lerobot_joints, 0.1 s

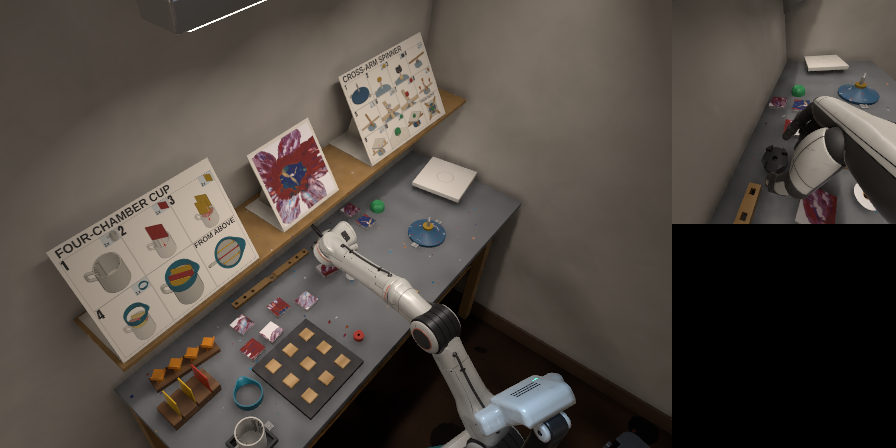R joints -7 39 63 -64 59 107, 914 -24 852, 60 11 -79, 17 -99 -1, 47, tips 22 20 177, 21 113 178, 9 62 106, -14 57 94, -31 56 84. Torso joints 256. Base. Camera -181 663 2202, 59 -40 -70, -55 -83 0
{"j1.pos": -6.6, "j2.pos": 39.2, "j3.pos": 62.7, "j4.pos": -63.5, "j5.pos": 58.7, "j6.pos": 106.7, "grip.pos": 34, "thumb_x.pos": 21.6, "thumb_y.pos": 19.5, "thumb_z.pos": 176.5, "index_x.pos": 21.4, "index_y.pos": 113.4, "index_z.pos": 178.2, "middle_x.pos": 8.9, "middle_y.pos": 61.9, "middle_z.pos": 105.8, "ring_x.pos": -14.3, "ring_y.pos": 57.3, "ring_z.pos": 93.9, "little_x.pos": -30.7, "little_y.pos": 55.7, "little_z.pos": 84.5, "t1.pos": 256.0, "forward.pos": 0.0, "left.pos": 0.0, "turn_left.pos": 0.0}

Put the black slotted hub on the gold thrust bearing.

{"j1.pos": -6.6, "j2.pos": 41.8, "j3.pos": 59.0, "j4.pos": -63.4, "j5.pos": 59.0, "j6.pos": 106.0, "grip.pos": 34, "thumb_x.pos": 21.0, "thumb_y.pos": 19.5, "thumb_z.pos": 177.0, "index_x.pos": 21.7, "index_y.pos": 113.9, "index_z.pos": 177.9, "middle_x.pos": 8.2, "middle_y.pos": 61.9, "middle_z.pos": 105.6, "ring_x.pos": -14.4, "ring_y.pos": 57.3, "ring_z.pos": 93.9, "little_x.pos": -30.3, "little_y.pos": 55.8, "little_z.pos": 84.4, "t1.pos": 256.0, "forward.pos": 0.0, "left.pos": 0.0, "turn_left.pos": 0.0}
